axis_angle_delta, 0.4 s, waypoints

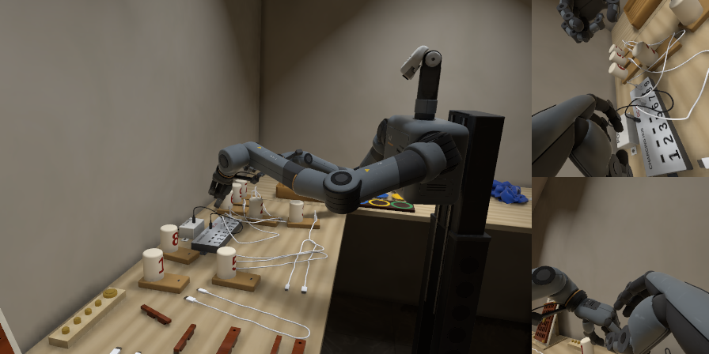R 591 -104 258, 33 87 -36, 82 -8 57, 34, tips 17 22 123, 26 72 124, 6 72 124, -13 40 66. L 709 8 161, 35 2 -94, -9 100 -1, 14, tips 17 -25 108, 26 -68 109, 6 -44 74, -13 -40 66. Base. Camera 554 1278 607, 0 -97 -26, -100 0 3

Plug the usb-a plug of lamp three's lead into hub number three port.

right position: 0.0 0.0 0.0; gripper: 3.4; thumb: 0.0 0.0 0.0; index: 0.0 0.0 0.0; middle: 0.0 0.0 0.0; ring: 0.0 0.0 0.0
left position: -1.8 3.4 0.7; rotation: -0.32 0.15 -0.94 11.2; gripper: 1.4; thumb: 0.0 0.0 0.0; index: 0.0 0.0 0.0; middle: 0.0 0.0 0.0; ring: 0.0 0.0 0.0
base: 0.0 0.0 0.0
